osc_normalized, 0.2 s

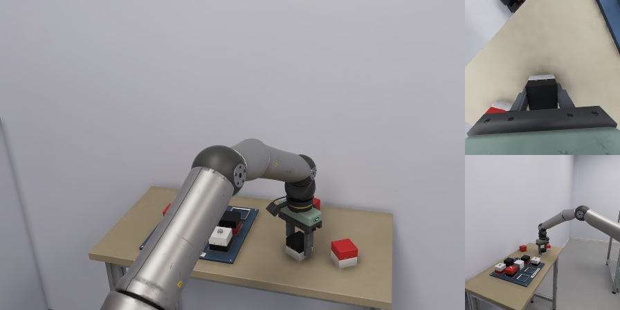R 694 -166 25, 0 0 -100, 56 83 0, 50. Base. Camera -368 -335 775, 87 28 -41, 29 -96 -4

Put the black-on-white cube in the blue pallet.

[0.001, 0.002, 0.077, 0.000, 0.000, 0.000, 0.31, 0.000, 0.000, 0.000]
